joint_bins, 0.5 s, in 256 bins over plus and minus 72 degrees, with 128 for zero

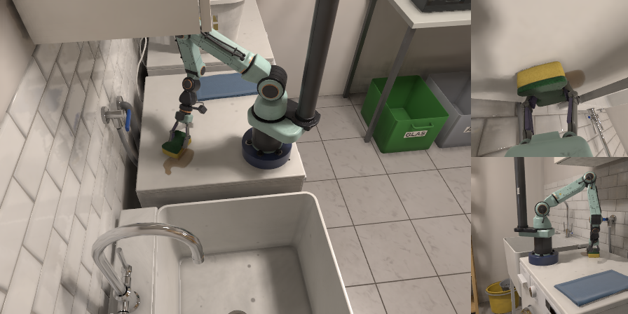R joints 64 55 -26 128 -56 1 -90, 173 -250 326, 56 11 -82, -20 98 0, 45. Camera 700 427 1215, -51 -41 -76, -62 78 0

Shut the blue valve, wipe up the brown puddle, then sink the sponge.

119 127 133 144 130 111 124 118
